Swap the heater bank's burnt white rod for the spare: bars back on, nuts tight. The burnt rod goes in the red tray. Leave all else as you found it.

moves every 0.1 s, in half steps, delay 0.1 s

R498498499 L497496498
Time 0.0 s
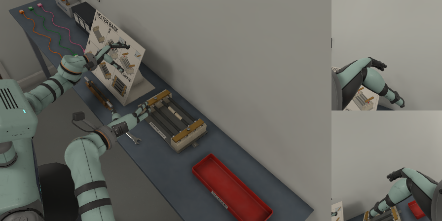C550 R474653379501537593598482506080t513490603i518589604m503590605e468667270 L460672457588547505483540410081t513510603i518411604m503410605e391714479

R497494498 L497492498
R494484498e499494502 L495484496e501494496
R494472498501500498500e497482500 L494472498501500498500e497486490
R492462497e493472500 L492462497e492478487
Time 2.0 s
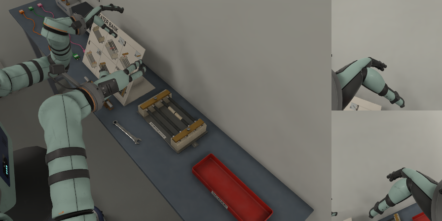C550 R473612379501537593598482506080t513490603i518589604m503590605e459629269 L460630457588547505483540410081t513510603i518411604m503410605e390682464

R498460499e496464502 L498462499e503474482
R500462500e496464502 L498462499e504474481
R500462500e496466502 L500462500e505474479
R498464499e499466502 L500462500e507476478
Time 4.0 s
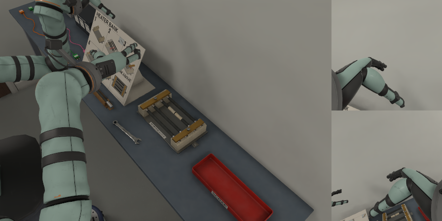C550 R469605383484533593599502517080t513490603i518589604m503590605e460617270 L460615457588547505483540410081t513510603i518411604m503410605e395673449

R445560521512468564500e512560504
R438554516516468579500e510570503
R436542510521468590500e506578505
R440528503526470599500e501588498
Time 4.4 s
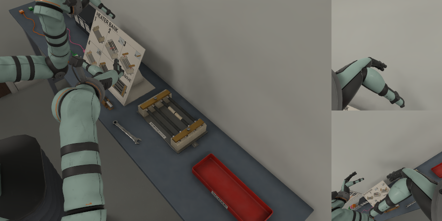C550 R455617387451505587577548541080t513490603i518589604m503590605e462630271 L460615457588547505483540410081t513510603i518411604m503410605e395673449

R455514494531474610500e494596498
R476500485532478621500e485606496
R506496475535484628500e475612494
R539502467534492635500e463614490
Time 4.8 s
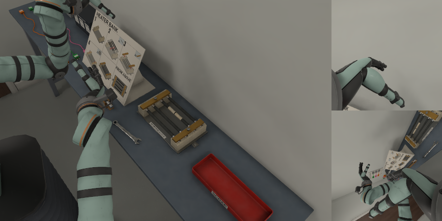C550 R450618384467436569499574568080t513490603i518589604m503590605e459656269 L460615457588547505483540410081t513510603i518411604m503410605e395673449

R567518460534500639500e451616489
R590542452531504643500e438614486
R602578446530508644500
R598612441526512643500
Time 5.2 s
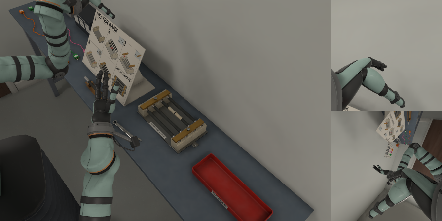C550 R468625375540426554447529579080t513490603i518589604m503590605e451674266 L460615457588547504483540410081t513510603i518411604m503410605e395673449

R584642437522514641500e408588479
R561666438519514636500e400582483
R528678441515514631500e397568484
R497674443514512622500e399554485
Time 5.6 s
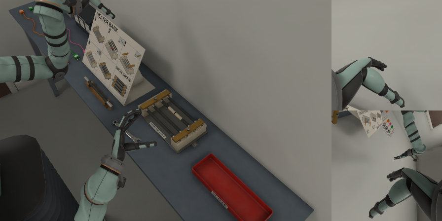C550 R487666359592506539467456584080t513490603i518589604m503590605e425696260 L460615457588547504483540410081t513510603i518411604m503410605e395673449

R469664447513510614500e402542487
R449646455511508603500e410532488
R436624462511506590500e417524491
R431600469510504577500e428516494
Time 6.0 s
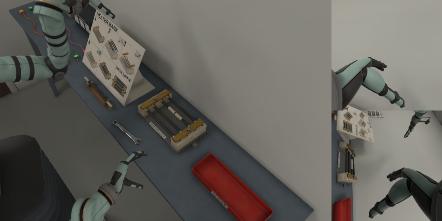C550 R476701349563567538516441579080t513490603i518589604m503590605e404704257 L460615457588547505483540410081t513510603i518411604m503410605e395673449

R435576474508502566500e439510495
R440554480508500553500e451504496
R452538484506500539500e462502497
R466524489504500528500e474500498
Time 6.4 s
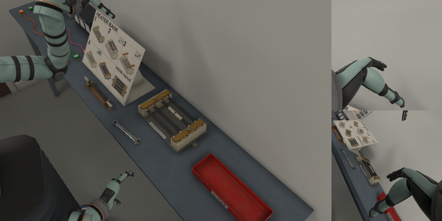C550 R463716344531585542540448575080t513490603i518589604m503590605e392705256 L460615457588547505483540410081t513510603i518411604m503410605e395673449

R481510496501500516500
hold
R498498499500500500500
hold
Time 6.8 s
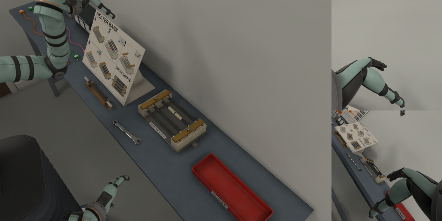C550 R460718344525587543544450575080t513490603i518589604m503590605e390705256 L460615457588547505483540410081t513510603i518411604m503410605e395673449

hold
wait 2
R496496499
R496494499
hold
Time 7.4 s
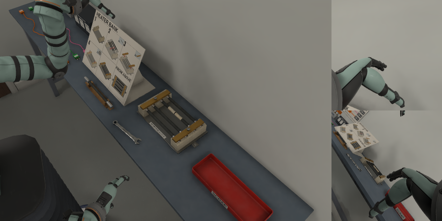C550 R460718343525587543544450575080t513490603i518589604m503590605e390705256 L460615457588547505483540410081t513510603i518411604m503410605e395673449

hold
hold
E496510
E486535
E473568
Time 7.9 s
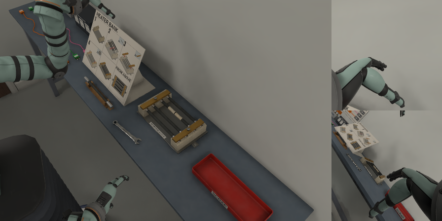C550 R460717343526587543544450575080t513490603i518589604m503590605e390705256 L460615457588547505483540410081t513510603i518411604m503410605e395673449

E462595
E457607
E460600
E470575
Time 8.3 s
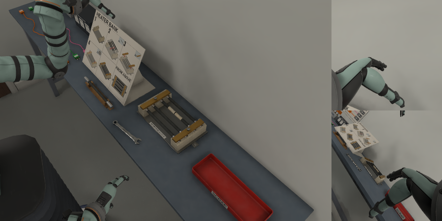C550 R460717343526587543544450575080t513490603i518589604m503590605e390705256 L460615457588547505483540410081t513510603i518411604m503410605e395673449

hold
hold
hold
hold
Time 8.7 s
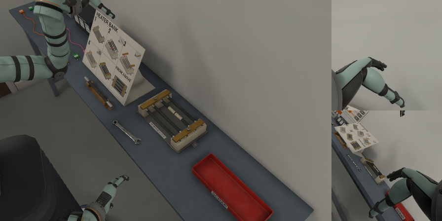C550 R460717343526587543544450575080t513490603i518589604m503590605e390705256 L460615457588547505483540410081t513510603i518411604m503410605e395673449

hold
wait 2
B502499502
B510496511
B522492524
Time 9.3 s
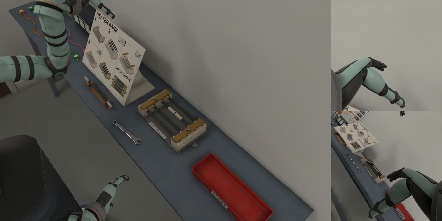C550 R460717344525587543543450575080t513490603i518589604m503590605e393705256 L460615458588547505484540410081t513510603i518411604m503410605e395673449

B533488536
B543484545
B551481553
B555480559
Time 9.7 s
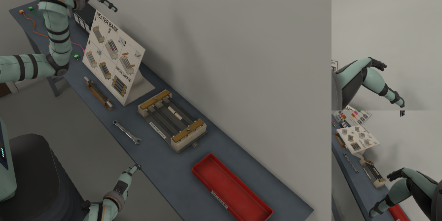C550 R474717355521586546535450579080t513490603i518589604m503590605e415705260 L461614468587546514493540409081t513510603i518411604m503410605e399673453

B557480562
B557481561
B554481557
B548483551
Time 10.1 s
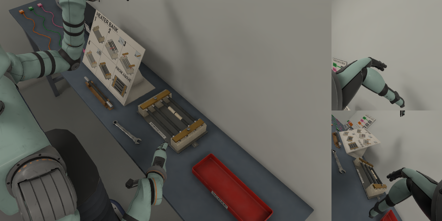C550 R501718381511587549519450585080t513490603i518589604m503590605e466705279 L466615490582547532512540409081t513510603i518411604m503410605e406673462

B539486542
B529489531
B517493519
hold
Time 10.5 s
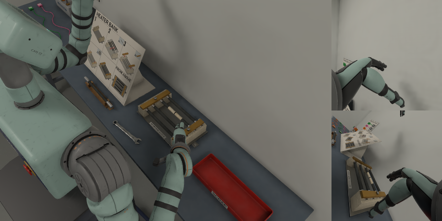C550 R513718399505587550509450586080t513490603i518589604m503590605e486705290 L466615503578547541523540411081t513510603i518411604m503410605e409673467

hold
hold
hold
hold
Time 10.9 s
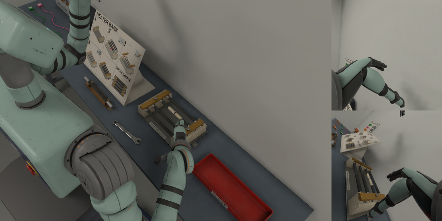C550 R511717399505586550508450586080t513490603i518589604m503590605e486705290 L463614502578546542523540411081t513510603i518411604m503410605e409673467

hold
hold
hold
hold
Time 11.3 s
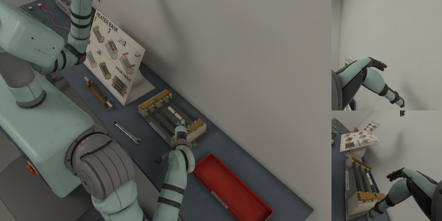C550 R513718400505587550508450586080t513490603i518589604m503590605e486705290 L465615503578547541523540411081t513510603i518411604m503410605e409673467

L494496497
Li499500500m500508500
Li497500500m500529494
Li496500500m501547476
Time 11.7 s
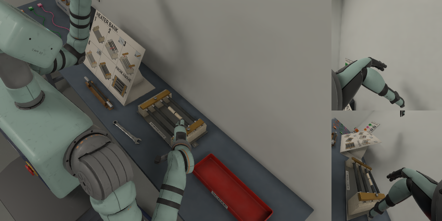C550 R512717399505587550508450586080t513490603i518589604m503590605e486705290 L464615503578547542523540411081t513510603i517411604m503415605e408673467

Li496500500m502543464
Lm502525466
hold
hold
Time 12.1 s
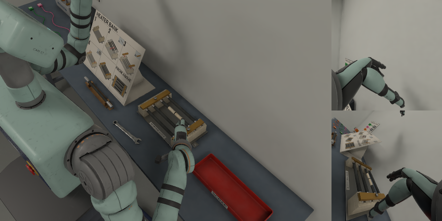C550 R512717399505587550508450586080t513490603i518589604m503590605e486705290 L464615503578547542523540411061t513510603i513412604m505462569e408673467

Lm500501495
hold
Ri499500500m500492500
Ri497500500m500471494 Lm500500499
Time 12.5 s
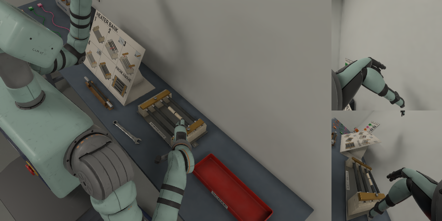C550 R512717399505587550508450586080t513490603i518589604m503590605e486705290 L464615503578547542523540411060t513511603i513412604m505464563e408673467

Ri496500500m501453476
Ri496500500m502457464
Rm502475466
hold
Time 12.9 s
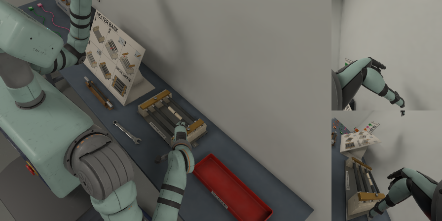C550 R512717399505587550508450586063t513490603i514589604m505541578e486705290 L464615503578547542523540411060t513511603i513412604m505464562e408673467

hold
Rm500499495
Rt500503501i500496501 L497504494501502501500t500496501i500504501
Rt500508501i500491498 L496528481504508507500t500492501i500509498
